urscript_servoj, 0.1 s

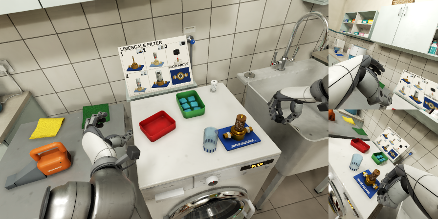R joints 122 61 -101 124 -99 50 -111, 482 -49 186, 1 1 -100, 89 46 1, 18, tips 16 32 134, 24 65 135, 6 68 135, -12 61 131. L joints -31 65 65 136 -127 56 -87, 440 491 303, 86 -27 -42, -44 -82 -37, 72, tips 11 -7 134, 25 -95 135, 6 -95 135, -11 -95 131. Torso joints 640. Base. Camera 69 350 663, 75 -1 -66, -10 -99 -10
servoj([2.1237, 1.0628, -1.7685, 2.1712, -1.7206, 0.8645, -1.9322]) # right
rq_move(210) # right
set_thumb([0.016, 0.032, 0.134]) # right
set_index([0.024, 0.065, 0.135]) # right
set_middle([0.006, 0.068, 0.135]) # right
set_ring([-0.012, 0.061, 0.131]) # right
servoj([-0.5438, 1.1369, 1.1428, 2.3818, -2.2166, 0.9833, -1.5176]) # left
rq_move(78) # left
set_thumb([0.011, -0.007, 0.134]) # left
set_index([0.025, -0.095, 0.135]) # left
set_middle([0.006, -0.095, 0.135]) # left
set_ring([-0.011, -0.095, 0.131]) # left
set_torso([0.640])
set_base([0.000, 0.000, 0.0000])

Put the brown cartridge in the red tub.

servoj([2.1273, 1.0767, -1.7729, 2.1856, -1.7105, 0.8670, -1.9394]) # right
rq_move(247) # right
set_thumb([0.011, 0.047, 0.129]) # right
set_index([0.023, 0.059, 0.133]) # right
set_middle([0.007, 0.060, 0.133]) # right
servoj([-0.4315, 1.2784, 0.9488, 2.3263, -2.2853, 0.9773, -1.4338]) # left
rq_move(84) # left
set_thumb([0.011, -0.008, 0.134]) # left
set_index([0.025, -0.094, 0.135]) # left
set_middle([0.006, -0.093, 0.135]) # left
set_base([0.000, 0.000, 0.0001])
